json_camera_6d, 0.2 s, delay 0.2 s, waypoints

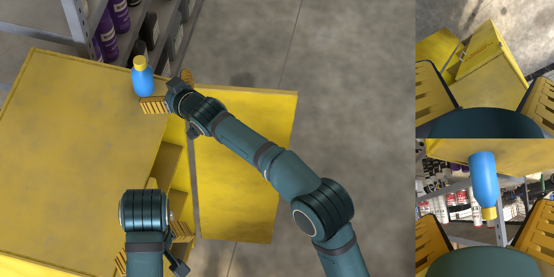R -105 -118 1650, -55 -36 75, -77 57 -30, 86. L -96 206 1262, 2 47 88, -87 44 -22, 87. Camera 2702, -2 -47 -88
{"right": {"position": [-0.105, -0.118, 1.650], "rotation": [0.317, 0.741, 0.592, -0.770, 0.565, -0.295], "gripper": 0.086}, "left": {"position": [-0.096, 0.206, 1.262], "rotation": [0.493, 0.764, -0.416, -0.870, 0.443, -0.218], "gripper": 0.087}}

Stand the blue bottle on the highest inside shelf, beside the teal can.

{"right": {"position": [-0.118, -0.130, 1.655], "rotation": [0.317, 0.735, 0.599, -0.769, 0.569, -0.292], "gripper": 0.086}, "left": {"position": [-0.096, 0.207, 1.261], "rotation": [0.493, 0.764, -0.416, -0.870, 0.443, -0.217], "gripper": 0.087}}
